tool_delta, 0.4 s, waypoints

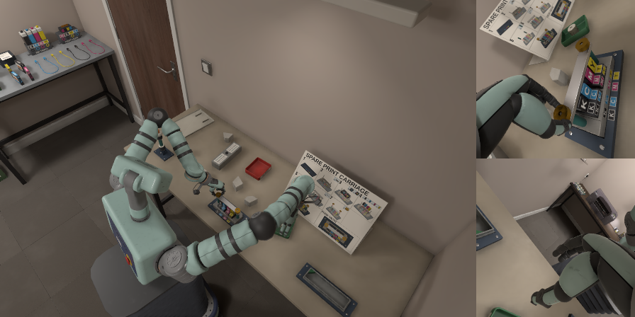R 196 1134 632, 0 100 0, -57 0 -82, 63, tips 13 2 105, 18 77 106, 3 77 105. L -112 1216 861, 0 100 0, -99 0 -14, 12, tips 13 -22 104, 13 -55 105, 6 -38 53. Base. Camera 1314, -1 74 67, 100 1 0

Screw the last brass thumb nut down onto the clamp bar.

R500500500500500500501t500499500i500500500m500500500 L500500499500500500506t500505500i500496500m500500500 B500500500
